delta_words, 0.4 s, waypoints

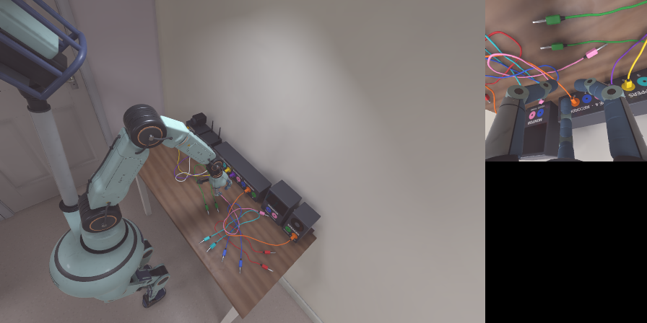R 62 946 677, 25 96 11, 24 -18 96, 30, tips 0 -23 147, 20 11 146, -19 11 146. Base. Camera 1889, 13 72 68, 98 -18 0

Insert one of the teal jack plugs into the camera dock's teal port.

R right 3 down 9 near 69 tipnear 14 ccw 23 tipleft 8 close 1t500500500i500500500m500500500 B500500500
